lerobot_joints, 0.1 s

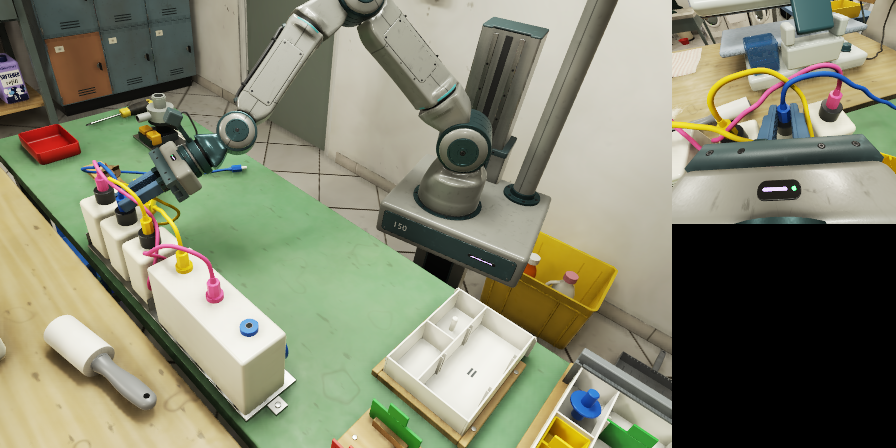R joints 76 43 48 106 11 -24 -42, 619 -422 1012, 81 -43 -39, -46 -89 2, 17. Torso joints 492. Camera 1012 182 1502, -70 -35 -62, -51 86 9
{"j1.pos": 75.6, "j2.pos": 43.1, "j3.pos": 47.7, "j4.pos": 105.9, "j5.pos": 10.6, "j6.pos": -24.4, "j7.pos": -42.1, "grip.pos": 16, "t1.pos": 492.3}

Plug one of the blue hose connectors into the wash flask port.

{"j1.pos": 75.7, "j2.pos": 42.9, "j3.pos": 48.0, "j4.pos": 105.8, "j5.pos": 11.2, "j6.pos": -24.2, "j7.pos": -42.7, "grip.pos": 0, "t1.pos": 492.8}
